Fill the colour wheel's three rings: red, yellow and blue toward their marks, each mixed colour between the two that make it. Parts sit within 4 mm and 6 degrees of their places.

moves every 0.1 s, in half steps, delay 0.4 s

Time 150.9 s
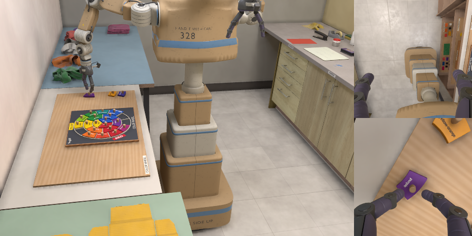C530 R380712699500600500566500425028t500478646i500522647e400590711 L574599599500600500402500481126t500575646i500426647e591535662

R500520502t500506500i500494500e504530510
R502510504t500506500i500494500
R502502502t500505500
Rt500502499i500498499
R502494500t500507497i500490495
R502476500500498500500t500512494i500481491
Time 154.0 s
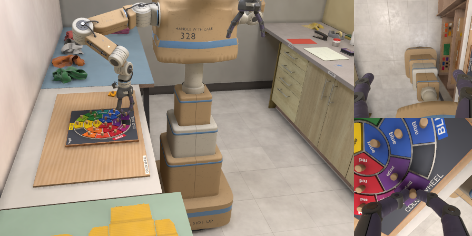C530 R444709622500600501566499575006t500488645i500511646e400610631 L574599599500600500402500481126t500575646i500426647e591535663

hold
hold
R500496504
hold
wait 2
R504502502500502500500
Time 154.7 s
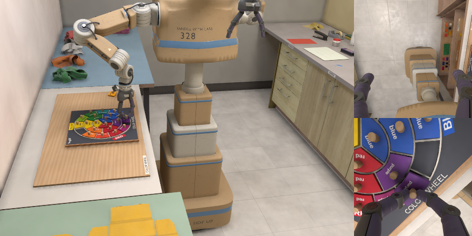C530 R444710622500600500565500576006t500488645i500511646e400610631 L574599599500600500402500481126t500575646i500426647e591535663

R504506502500504500500
R502510502
R502512500
R502510502
R502508502
hold
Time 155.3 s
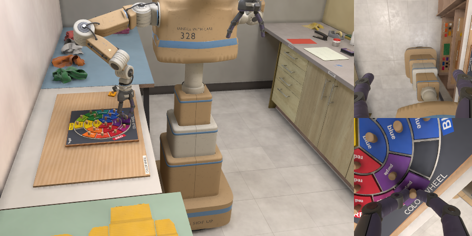C530 R444711622500600500567500575006t500488645i500511646e401611631 L574599599500600500402500481126t500575646i500426647e591535663

hold
hold
Rt500508497i500489495
R500496504t500501500i500499500
Rt500498500i500502500
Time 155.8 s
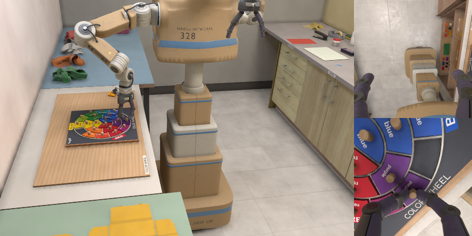C530 R445714621500600500567500575006t500488645i500511646e401612630 L574599599500600500402500481126t500575646i500426647e591535663

R502492502t500496500i500504500
R502480502t500491500i500509500
R500466504t500491500i500509500
R491462512502500502500t500494500
R479466523502502502500t500498500i500503500
R462480544504504504500
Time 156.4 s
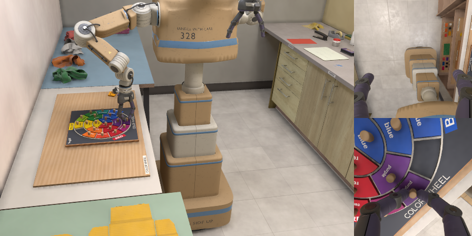C530 R445712622500600500567500575016t500483646i500516646e401612631 L574599599500600500402500481126t500575646i500426647e591535663

R447490563504504504500
R436498581506506506500
R431498596506506506500
R433498605506506506500
R439496609506506506500
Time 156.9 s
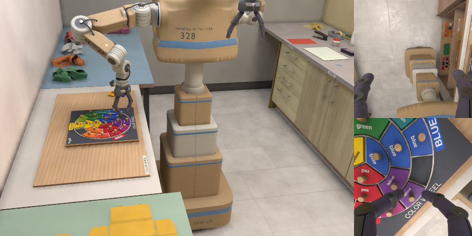C530 R437706630498600503568499573028t500477646i500522646e394607641 L574599599500600500402500481126t500575646i500426647e591535663

R447496613506506506500e485458597
R456498614506506506500e495458594
R466498618506508506500e502460574
R472498620506508506500e504452548
R480498623504506506500e505460516
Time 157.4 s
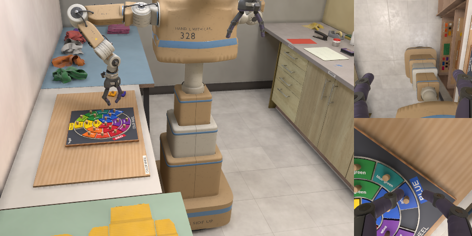C530 R420706657494599509572499569028t500477646i500522646e387598666 L574599599500600500402500481126t500575646i500426647e591535662

R486498617504506506500e501484486
R493496594504504506500e497520446
R498496574502504506500e496550422
R501500558
R503510554500504504500
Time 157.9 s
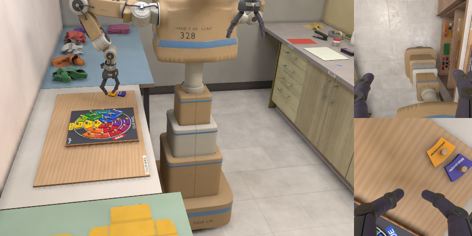C530 R413707688489598515576499564028t500477646i500522646e388589675 L574599599500600500402500481126t500575646i500426647e591535662

R506520550
R506522536500502502500
R505518522500502502500
hold
hold
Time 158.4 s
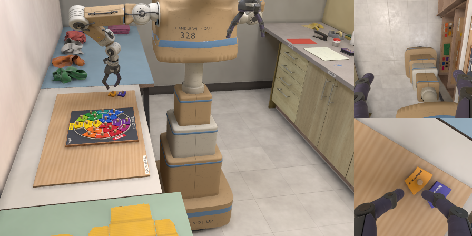C530 R413709704487598518578499562028t500477646i500522646e388607661 L574599599500600500402500481126t500575646i500426647e591535662

R502498502
hold
hold
R500510502t500505500i500496500e498500502
R498522502e500506504
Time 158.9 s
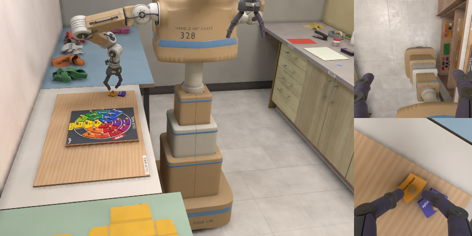C530 R413711707486597518579500562028t500477646i500522646e390613660 L574599599500600500402500481126t500575646i500426647e591535662

R498524502t500505500i500496500
R502520502t500505500i500495500
R502512502t500505500
Rt500505500i500495500
Rt500505500i500495500
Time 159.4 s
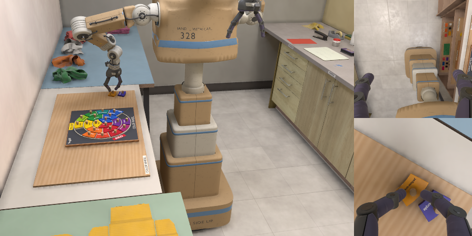C530 R412715707486597518579500562020t500482646i500519646e390615661 L574599599500600500402500481126t500575646i500426647e590535662

R502494502i500495500
R502476502t500503499i500496498
R502458498500504500500t500508496i500487494
R499446484500512500500t500514493i500479490
R496444466500524500500t500514493i500479490e488392501
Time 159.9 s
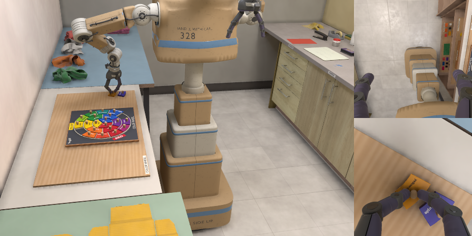C530 R413717707486597518579500562010t500488646i500514647e390616661 L574599599500600500402500481126t500575646i500426647e590535662

R491458438498538498500t500514493i500478489e498376492
R484472415500552498500
R481486395500566500500
R474492385502574500500
R472496377502578500500
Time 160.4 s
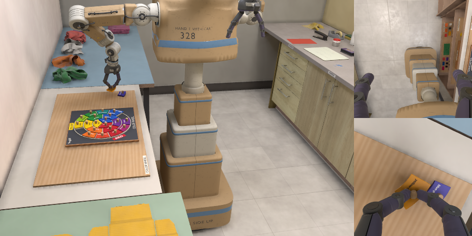C530 R412706699489598519588500548006t500489645i500512646e388596661 L574599599500600500402500481126t500575646i500426647e591535662

R474496377502580500500
R476496377500580502500
R478498377500580502500
R478498377500580500500
R478498377500580500500
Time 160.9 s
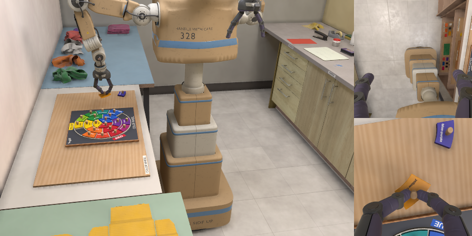C530 R406704669504597522599500485006t500489645i500512646e390581659 L574599599500600500402500481126t500575646i500426647e590535662

R478498379500578500500
R478498377498580500500
R478498377498580500500
R478496379498578502500
R481496391500570502500
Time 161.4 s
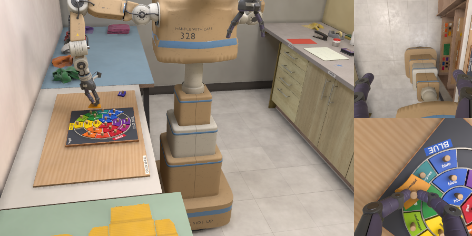C530 R400704636517597515565501424006t500489645i500512646e389589657 L574599599500600500402500481126t500575646i500426647e591535662

R483500405500562502500
R486510429500548502500
R489518448498534502500e520544461
R495524470498520502500
R499526484498512502500
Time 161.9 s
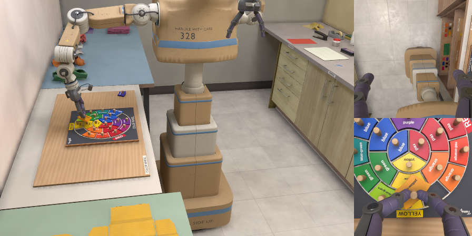C530 R394704605523597502504501400006t500489645i500512646e391607649 L574599599500600500402500481126t500575646i500426647e591535663

R500518496
hold
hold
hold
hold
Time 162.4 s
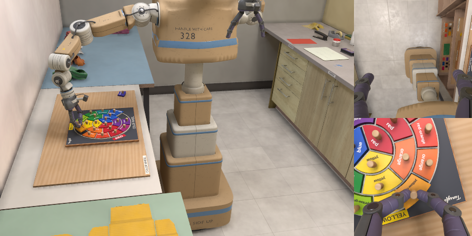C530 R393710597523597497485501401006t500489645i500512646e395615642 L574599599500600500402500481126t500575646i500426647e591535663

hold
R504494504
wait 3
R504500506498496498500
R504506508498494498500
R504510506
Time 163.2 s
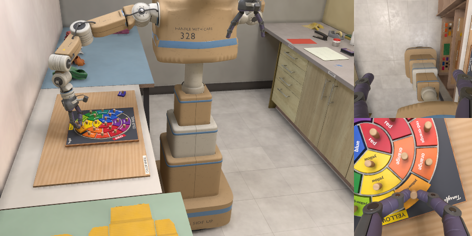C530 R393710596522597497485500401006t500489645i500512646e395615643 L574599599500600500402500481126t500575646i500426647e591535663

R504512504500498500500
R502510504
R502506504
hold
hold
hold
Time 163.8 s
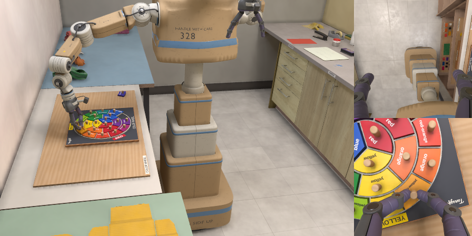C530 R393713597523597497488500401006t500489645i500512646e396617642 L574599599500600500402500481126t500575646i500426647e591535663

Rt500507497i500489496
Rt500501500i500499500
R502494504t500498500i500502500
R502492504t500496500i500504500
R502480504t500490500i500508500
R502466506t500490500i500509500
R507460518t500493500i500505500
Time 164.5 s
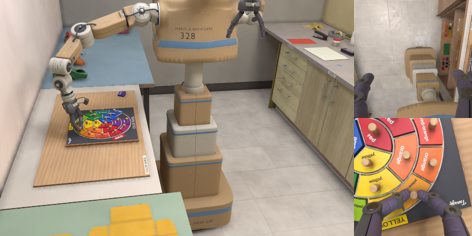C530 R393714597523597497488500401010t500488646i500514646e396617642 L574599599500600500402500481126t500575646i500426647e591535663

R512466535500500502500t500498500
R519478563500500504500
R528490589500500506500
R537494610500500506500
R542496626500500506500
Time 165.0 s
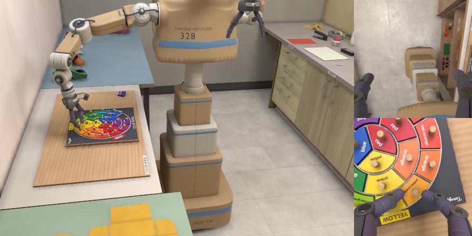C530 R394707600522597497488500401028t500477646i500522646e392610647 L574599599500600500402500481126t500575646i500426647e591535663

R542496630500500504500
R543496632500500504500
R543496632500500506500e503462522
R542496630502500506500
R542496630502500506500
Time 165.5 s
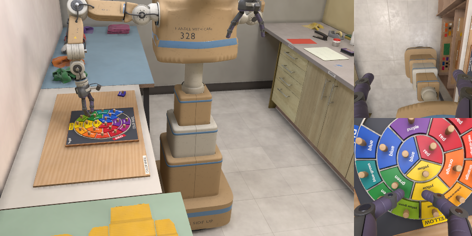C530 R402707628516599498489499401027t500478646i500522646e389587657 L574599599500600500402500481126t500575646i500426647e591535662

R543498632500500508500
R542498628500500508500
R542498630500500506500
R542498630500500506500
R538498626500500508500
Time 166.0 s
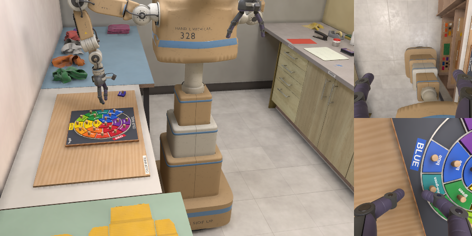C530 R413706662510600498488500401027t500478646i500522646e390582660 L574599599500600500402500481126t500575646i500426647e591535662

R534498618500500508500e501638528
R529498603500500508500e509620554
R524508583500500508500e511586568
R519520557e513556557
R512522533e512532537
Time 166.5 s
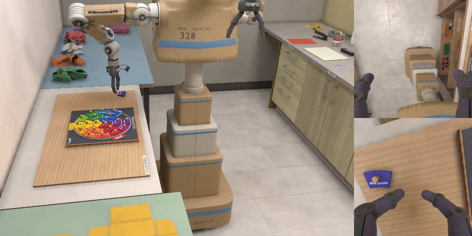C530 R423706694504600500489500401027t500478646i500522646e388607663 L574599599500600500402500481126t500575646i500426647e591535662

R507518518e507516522
R502508508500500502500
hold
hold
hold
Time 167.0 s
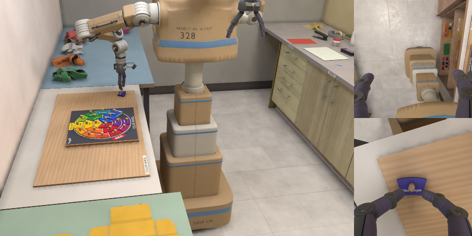C530 R427711708501600500489500401027t500478646i500522646e391621676 L574599599500600500402500481126t500575646i500426647e590536662

hold
R502500500
hold
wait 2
R500510502t500504500i500496500
R498524502
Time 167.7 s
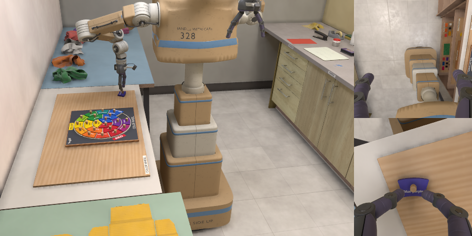C530 R427711708500600500489500401027t500478646i500522646e391621676 L574599599500600500402500481126t500575646i500426647e590536662

R500526502t500504500i500496500
R500522502t500504500i500496500
Rt500504500i500496500
R502502500t500504500i500496500
Rt500504500i500496500
R502494502t500504500i500496500
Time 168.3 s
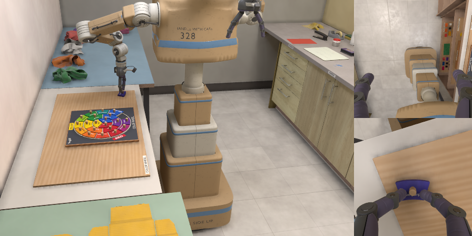C530 R426716708500600500489500401019t500482646i500518646e392623676 L574599599500600500402500481126t500575646i500426647e590536662

R500478502t500504500i500495500
R496458500t500503499i500495498
R486444493500496500500t500509496i500486494
R471444481500492500500t500514493i500478489
R450458466498488500500i500480490
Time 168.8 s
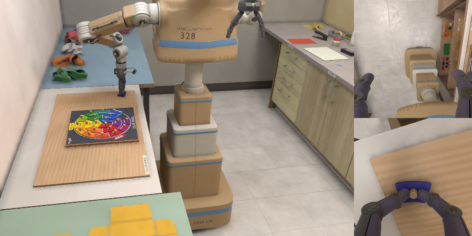C530 R426717708500600500489500401010t500487646i500514647e391623675 L574599599500600500402500481126t500575646i500426647e590536662

R434472453498484500500t500514493i500479489
R419484436500478500500
R412494422500476500500i500479489
R416496412500476500500
R427496405500476500500
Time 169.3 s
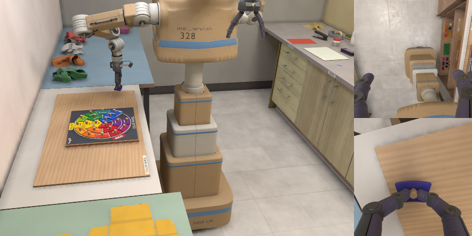C530 R418705702500600500495500400007t500489645i500512646e388607666 L574599599500600500402500481126t500575646i500426647e590536662

R447496394500474500500
R474496385500474500500
R512496387500474500500
R547496392502474500500
R573498406502474500500
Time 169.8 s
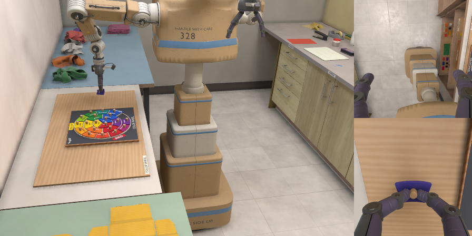C530 R397704680500600500517500401006t500489645i500512646e391584652 L574599599500600500402500481126t500575646i500426647e591536662

R590498419500476500500
R605498431500474500500
R609498441500474500500
R602498453500476500500
R586498464500482500500
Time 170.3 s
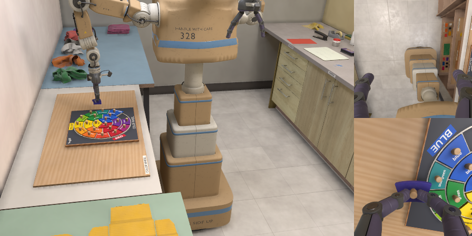C530 R406704652500600501539500408006t500489645i500512646e394579648 L574599599500600500402500481126t500575646i500426647e591535662

R569504473500486500500
R551514479498488502500
R533524486498492502500e515620523
R522528493500494502500e516568501
R510520500
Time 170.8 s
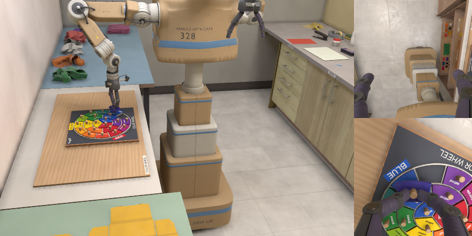C530 R431704638501600501556500417006t500489645i500512646e390604652 L574599599500600500402500481126t500575646i500426647e591535662

hold
R500500504
hold
hold
R500500502498498502500
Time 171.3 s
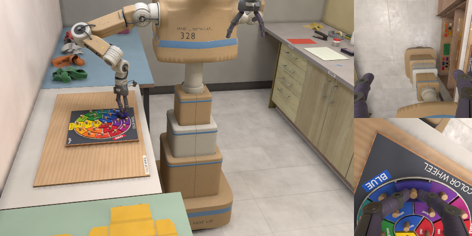C530 R438710635500600500561500421006t500489645i500512646e393621655 L574599599500600500402500481126t500575646i500426647e591535662

R500504502494494504500
R500508504494494504500e504506500
R500512504e502502498
R500512502e502502498
R502508502
R502502502
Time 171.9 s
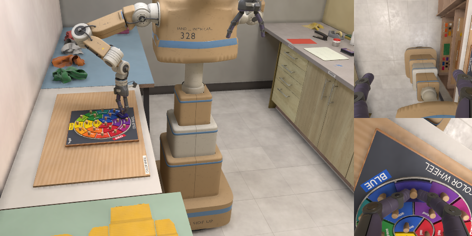C530 R437711635498600498563500422006t500489645i500512646e393622655 L574599599500600500402500481126t500575646i500426647e591535662

hold
hold
Rt500509496i500487494
Rt500501499i500498499
Rt500498500i500502500
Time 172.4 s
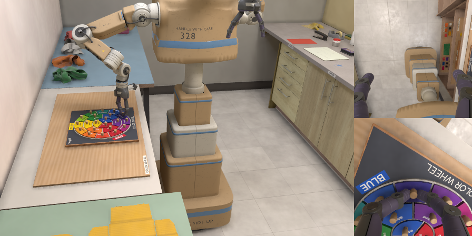C530 R437714635498600497563499423006t500489645i500512646e393623655 L574599599500600500402500481126t500575646i500426647e591535662

R502494502t500496500i500503500
R500478502t500492500i500507500
R496460502t500497500i500502500
R486438505t500489500i500511500
R474424505502500500500t500480500i500521500
R456418510t500469500i500532500e489332481
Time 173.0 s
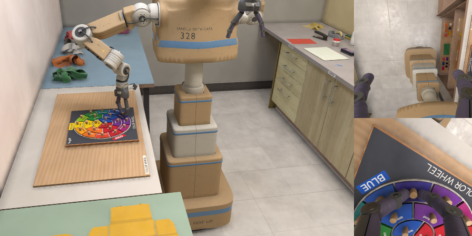C530 R437713635498600497563499422015t500484646i500516646e393622655 L574599599500600500402500481126t500575646i500426647e591535662

R443416513502500498500t500464500i500538500e510290492
R425416514502500498500t500462500i500535501e529288519
R411420514502500496500
R405430515t500488500i500515499
R409444515t500496500i500507499
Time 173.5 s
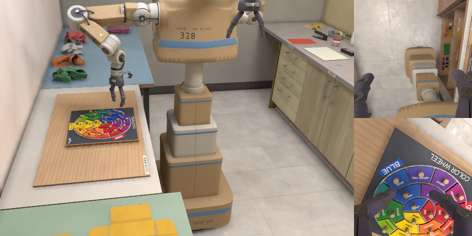C530 R428694637498600499563500423078t500452646i500546647e391588651 L574598599500600500402500480126t500575646i500426647e591535662

R425458514t500499500
R438468511
R458480508502500500500
R474486507
R488492505
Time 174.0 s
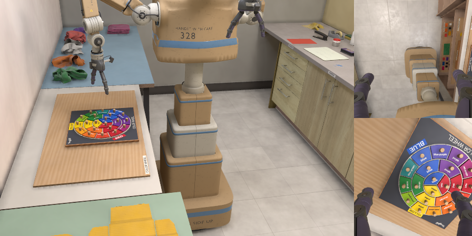C530 R406679640500600499563500423126t500425646i500574647e400557664 L574599599500600500402500481126t500575646i500426647e591535662

R496494504
hold
hold
hold
hold
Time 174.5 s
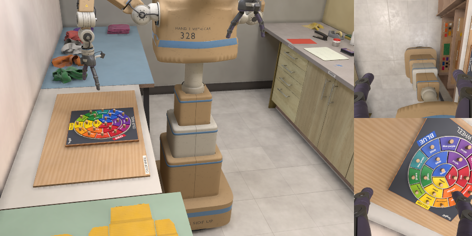C530 R399676641500600500563500423126t500425646i500574647e402555666 L574599599500600500402500481126t500575646i500426647e591535662

hold
hold
hold
hold
hold
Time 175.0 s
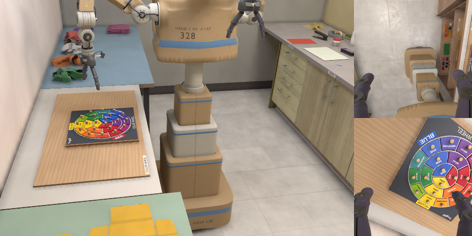C530 R399676641500600500563500423126t500425646i500574647e402555666 L574599599500600500402500481126t500575646i500426647e591535662

hold
hold
hold
hold
hold
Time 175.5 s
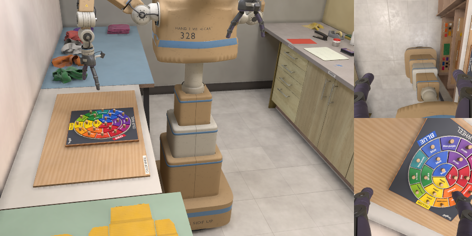C530 R399676642500600500563500423126t500425646i500574647e402555666 L574599599500600500402500481126t500575646i500426647e591535662

done
